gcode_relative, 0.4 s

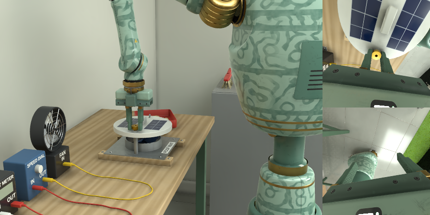R 373 -294 -9, 0 0 -100, 0 -100 0, 110. L 129 484 117, -1 0 -100, -45 -89 1, 23. Base. Camera -1179 735 545, 93 -24 -27, -25 -97 -1

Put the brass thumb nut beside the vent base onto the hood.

T2 G91 G1 X0.5 Y0.2 Z0.0 A0.0 B0.1 C25.1 S34.1
